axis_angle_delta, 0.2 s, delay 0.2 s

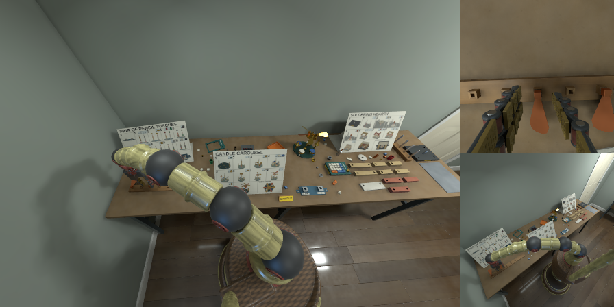R 638 486 71, -1 -1 -100, 33 95 -1, 45. Base. Camera 49 171 936, 57 -23 -79, -36 -93 1

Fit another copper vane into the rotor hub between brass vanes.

position: -0.1 0.0 -1.9; rotation: 0.56 -0.82 -0.15 0.2; gripper: 2.8
